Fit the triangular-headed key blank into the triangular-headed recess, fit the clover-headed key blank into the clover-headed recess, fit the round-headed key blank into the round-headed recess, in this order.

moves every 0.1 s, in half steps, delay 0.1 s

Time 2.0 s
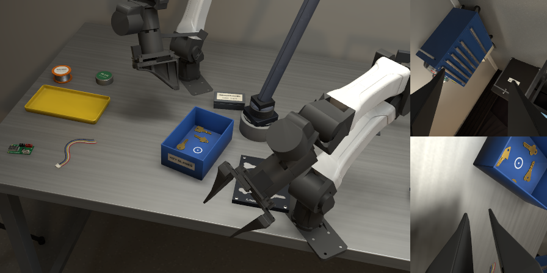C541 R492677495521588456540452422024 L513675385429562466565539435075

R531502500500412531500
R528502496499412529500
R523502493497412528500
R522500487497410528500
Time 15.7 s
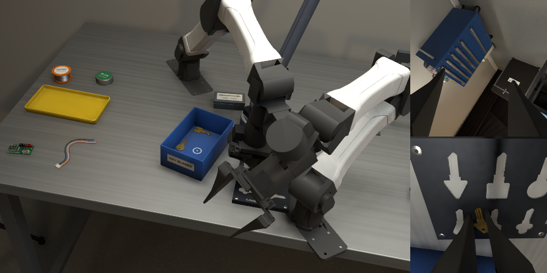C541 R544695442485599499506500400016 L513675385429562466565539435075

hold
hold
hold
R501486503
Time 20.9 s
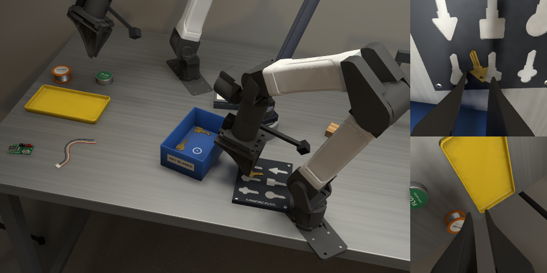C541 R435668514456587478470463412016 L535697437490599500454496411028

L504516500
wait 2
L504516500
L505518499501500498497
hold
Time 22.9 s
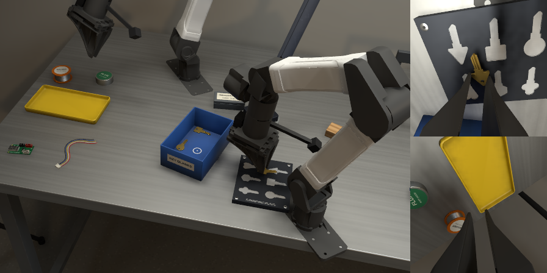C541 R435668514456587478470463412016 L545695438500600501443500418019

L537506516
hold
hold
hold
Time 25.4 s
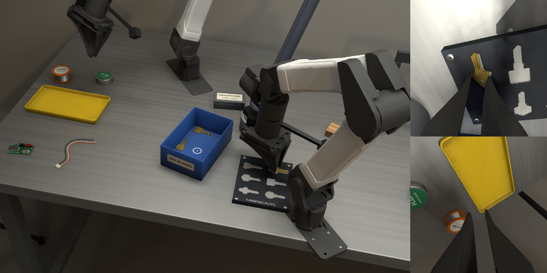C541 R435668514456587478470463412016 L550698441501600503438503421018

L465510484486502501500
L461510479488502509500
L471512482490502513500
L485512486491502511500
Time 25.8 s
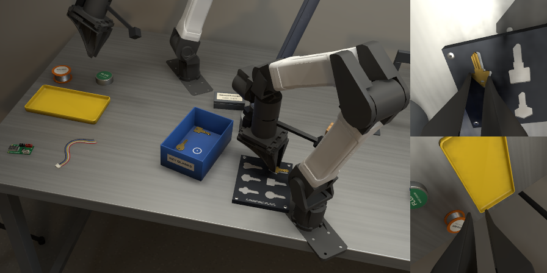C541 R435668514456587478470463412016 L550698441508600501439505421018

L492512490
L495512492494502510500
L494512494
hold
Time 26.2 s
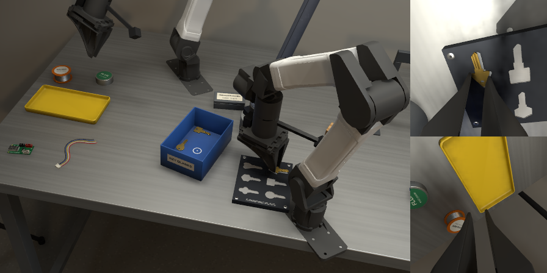C541 R435668514456587478470463412016 L550698441506600499439503421018

hold
L482512491495502504500
L471510487492504505500
L460510481490506508500
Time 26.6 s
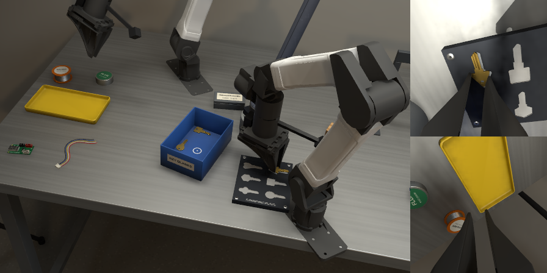C541 R435668514456587478470463412016 L550698441507600499439503421018

L457510479
L469510481492504514500
L484510488492502514500
L491510492493502512500
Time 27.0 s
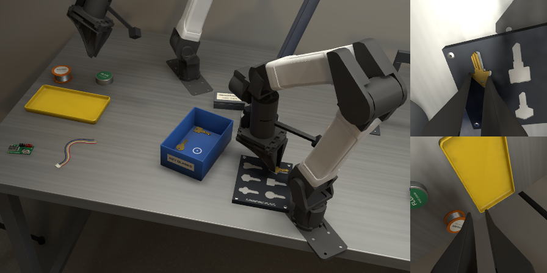C541 R435668514456587478470463412016 L550697441511599500439507421018

L496512495496502511500
hold
hold
L503494499498500499500
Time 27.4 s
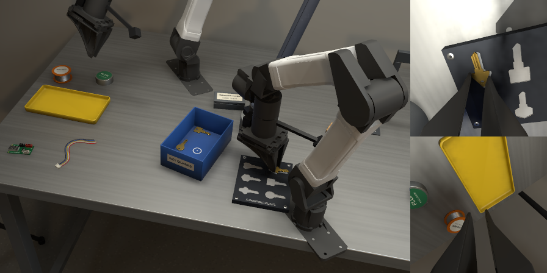C541 R435668514456587478470463412016 L550698441508600499438504422018

L509482501498500492500
L511486502498500492500
L502498508
L498508508
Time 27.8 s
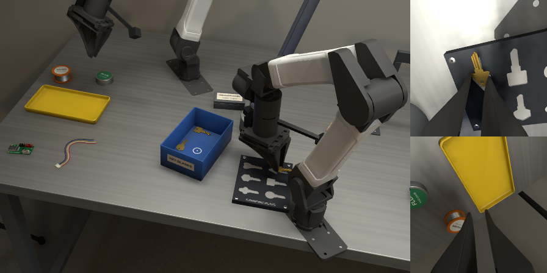C541 R435668514456587478470463412016 L552696440512599497438505421018

L498512508
L500514504
L503514499
L505512499
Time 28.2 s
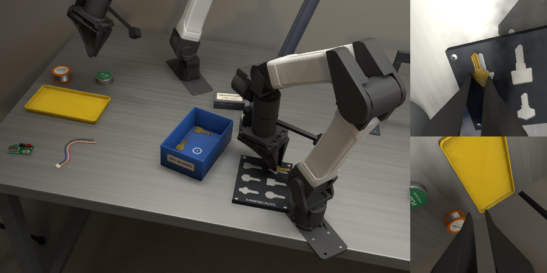C541 R435668514456587478470463412016 L551697441511599498438506421018

L505512499499500497500
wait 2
L503496495499500495500
L501482491498500492500
L500486493
L495500504
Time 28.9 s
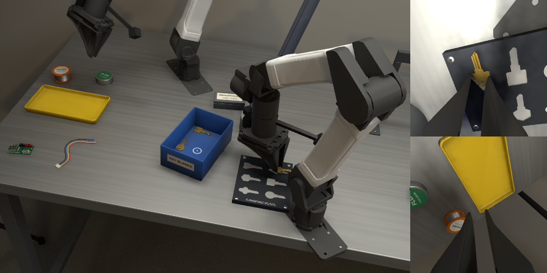C541 R435668514456587478470463412016 L552696440514599496439506421018

L496510507
L496512507
L501514503501500498500
L503514499
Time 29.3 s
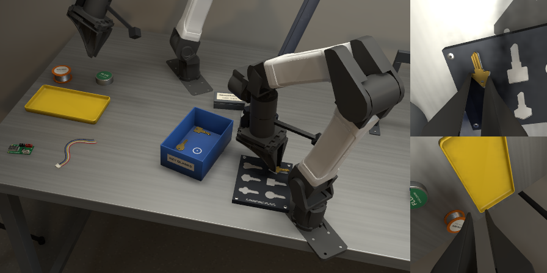C541 R435668514456587478470463412016 L551697441513599497439506421018

hold
hold
L492510493498500499500
L480510490498502503500
L471510487496502507500
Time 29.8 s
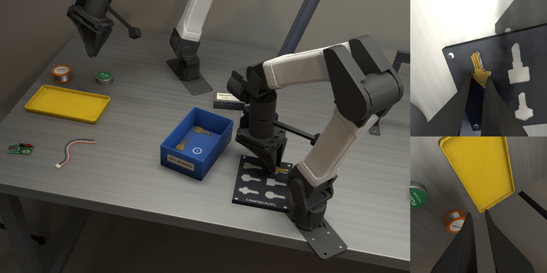C541 R435668514456587478470463412016 L550697441514599498439507421018

L468510488494504510500
L478512489496504511500
L489512491496502511500
L495512492497502512500
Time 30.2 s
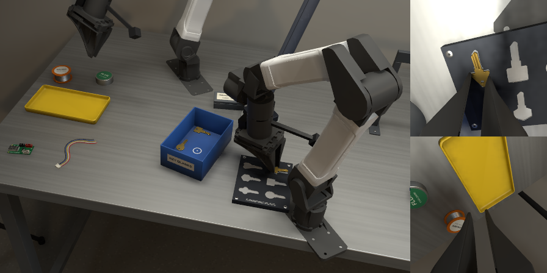C541 R435668514456587478470463412016 L550697441515599499439509421018

L497512493498502515500
L499512495
hold
hold
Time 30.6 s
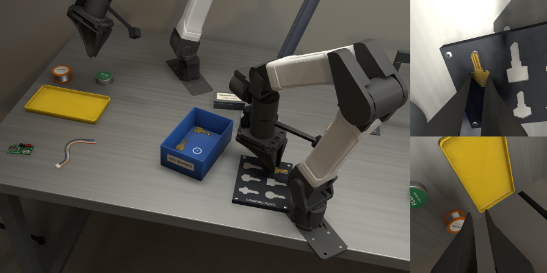C541 R435668514456587478470463412016 L550697441510600499438505421018

L491510504500502504500
L481510512503504507500
L472510516505504510500
L465510519506504513500
L476510513504504512500
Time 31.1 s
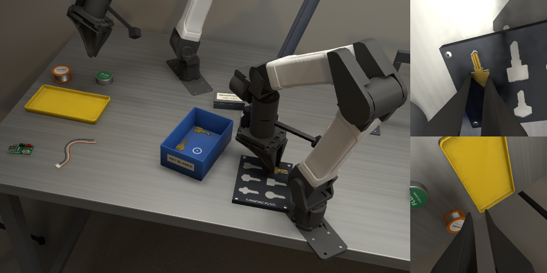C541 R435668514456587478470463412016 L550697441510600499438506422018

L489510507502502508500
L493510503
L497512501500502507500
L499512502
L499510502
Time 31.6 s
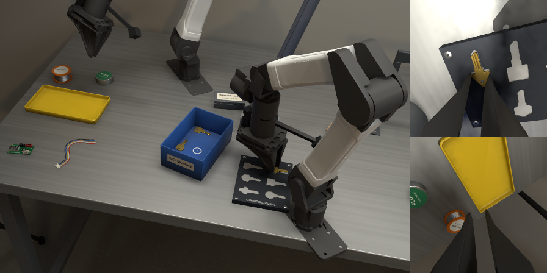C541 R435668514456587478470463412016 L550697441509600499437505423018

hold
hold
L489510503501496503500
L476508504502494501500
L465508507502496504500
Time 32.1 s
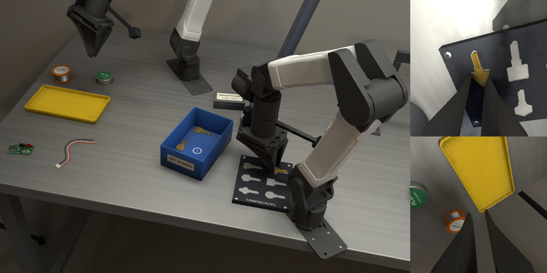C541 R435668514456587478470463412016 L550697441508600499437504422018

L456510506501498510500
L468510502499500513500
L485512498497500512500
L492512498498502511500
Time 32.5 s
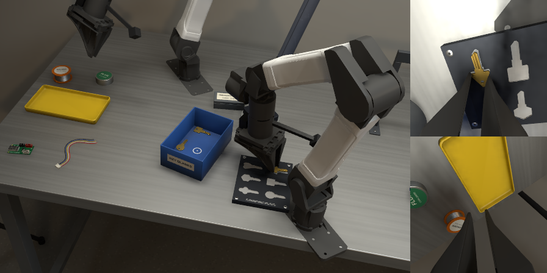C541 R435668514456587478470463412016 L550697441513599500440508421018

L497512498
L497512498
hold
hold
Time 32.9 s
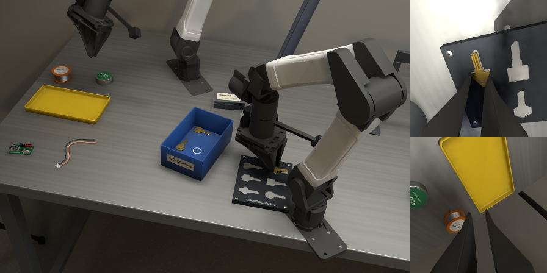C541 R435668514456587478470463412016 L550697441510599499439506421018

L500510500
L503508499501500503510
hold
hold
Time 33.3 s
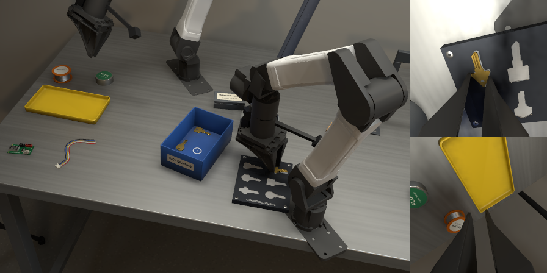C541 R435668514456587478470463412016 L550697441510599500439507421028

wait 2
L500502496
L500494496
L500486496
L498480499
L495480501
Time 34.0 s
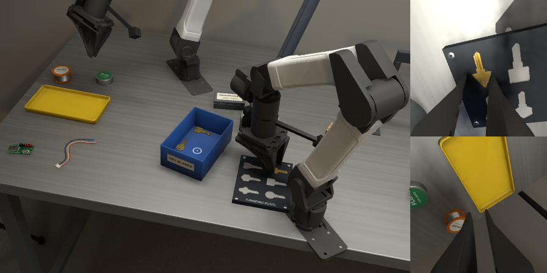C541 R435668514456587478470463412016 L551697441511599500439506421028

hold
hold
hold
L485478491499492506500
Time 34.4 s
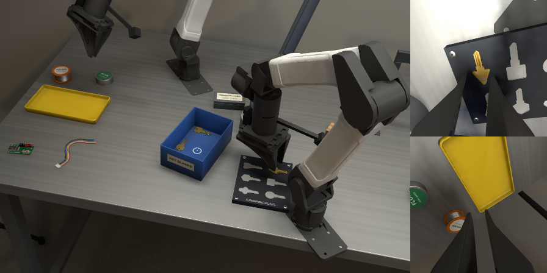C541 R435668514456587478470462412016 L551695440510599499439506421028

L472460474496480511500
L452448448494464517500
L437450422491452523500
L430454407489444526500
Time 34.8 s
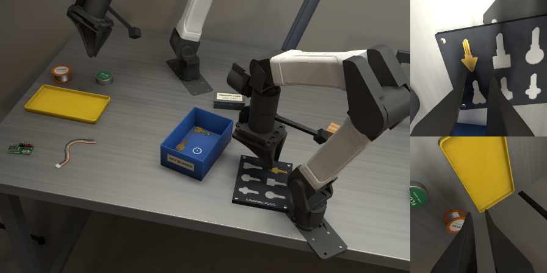C541 R435668514456587478470462412016 L546690436505600498448501415028

R497496493 L433456399489442526500
R516498482501488498500 L432456396492442528500
R538500464502478497497 L433458394494442529500
R568504445501464498500 L433460394496442530500
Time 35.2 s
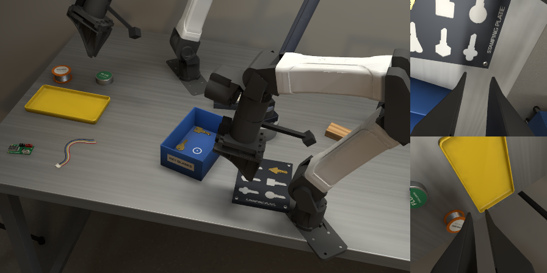C541 R435668513456587477471463412016 L533683420489599493484491402028

R587504433496456500497 L432460396498444531500
R602510431491450504500 L428458396500446535500
R603512429484448507497 L425460399502446536500
R603514429483448509500 L424462398506446536500
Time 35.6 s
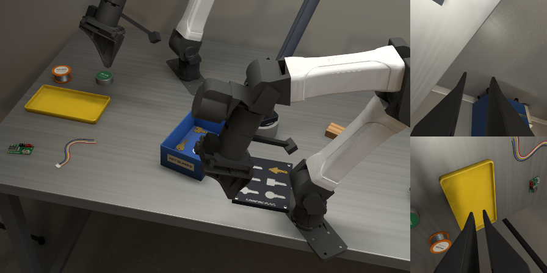C541 R449668501464587466494461408011 L520676402474596485524492403028

R601512430487448511500 L426464402509450536500
R602512428491448511500 L435466414509458531500
R603512429498448508497 L449472434506468525500
R600512432507448504500 L468482460502482515500
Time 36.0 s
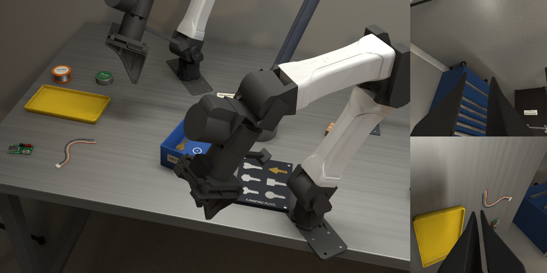C541 R468670487474581448527454415007 L507670385461590479555505416028

R597516432518448501500
R596512427524448498500
R595508424529448494500
R597506425530448490500
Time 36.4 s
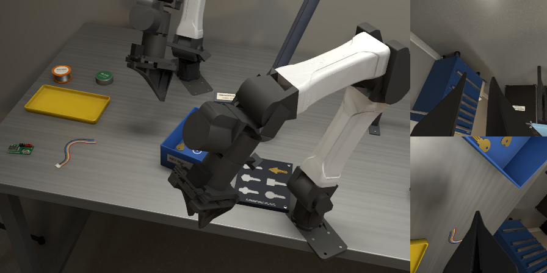C541 R486673474491585449554461425000 L505669380458588477561508421028

R599510429529448487500
R601514433523446486500
R599520433517448487500
R578528449509460489500
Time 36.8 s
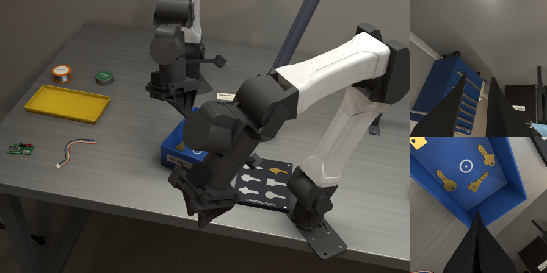C541 R503675460512592464574467441000 L505669380458588477561508421028

R556532466504472493500
R530524485
hold
R508502491497496498500
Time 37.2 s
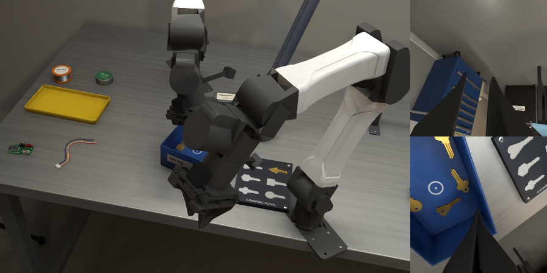C541 R514680453522593471582466454000 L505669380458588477561508421028

hold
hold
R505524496
R505546496497496501500
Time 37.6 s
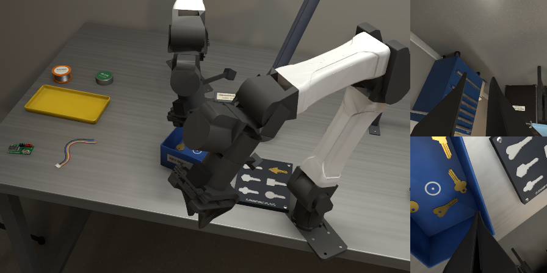C541 R514680453523593470582465455000 L505669380458588477561508421028

R505566499499496502500
R506572501501496503500
R503570502501496503500
R502558504
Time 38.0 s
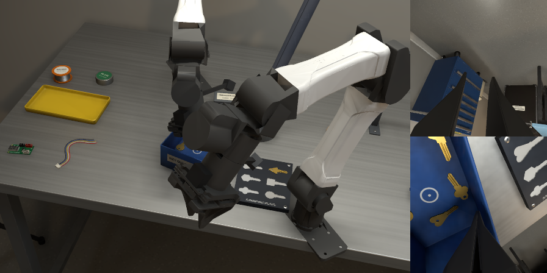C541 R515688452523592468583465456000 L505669380458588477561508421028

R501540503501498503500
hold
hold
hold
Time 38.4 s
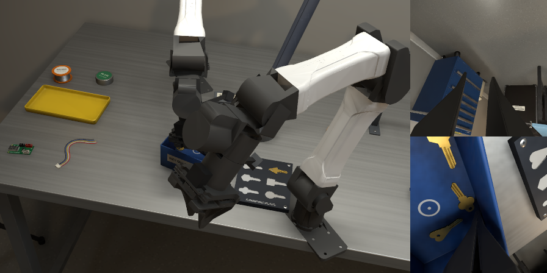C541 R515694451522592468583465457000 L505669380458588477561508421028

R502526508505496503500
R503536511507496504500
R503540511
R499534509
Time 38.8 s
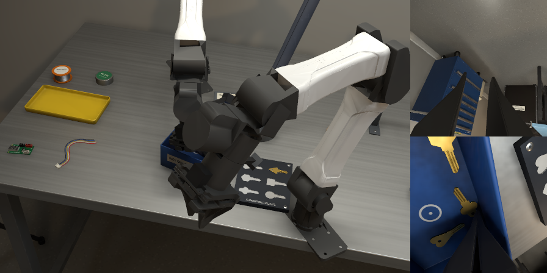C541 R515697452522593470584466457000 L505669380458588477561508421028

R493524508
R487524513
R483524520
R476524525
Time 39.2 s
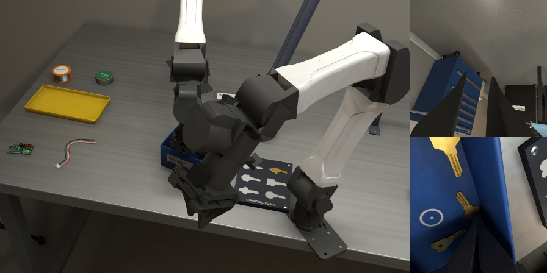C541 R515698452523592468584465458000 L505669380458588477561508421028

R470524531
R463524534
R458524538
R459524541
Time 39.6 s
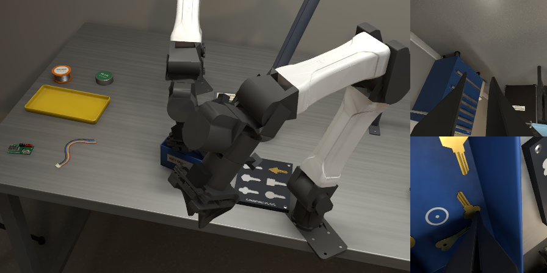C541 R513698453525591466583462459000 L505669380458588477561508421028

R459524541
R462524540
R474524531
R486520524
